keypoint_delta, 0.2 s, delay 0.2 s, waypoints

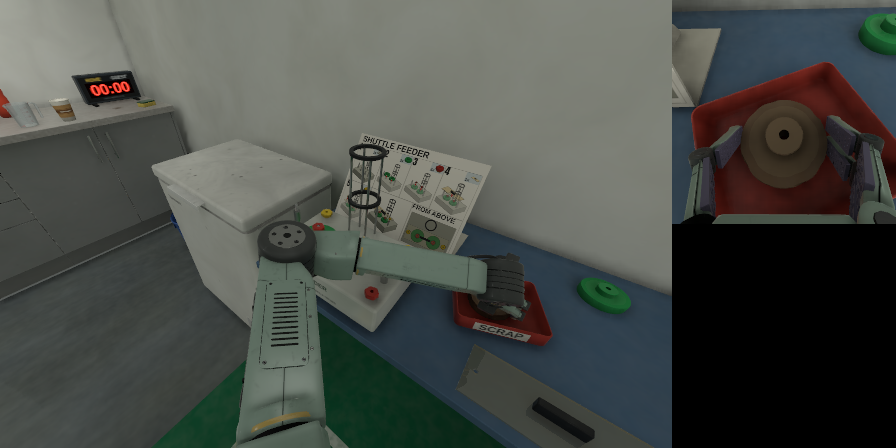R 382 537 425, 43 76 48, 75 0 -67, 98. Base. Camera 515, 0 59 80, 100 0 0

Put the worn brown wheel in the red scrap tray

R500500500490500509511499490 B500500500
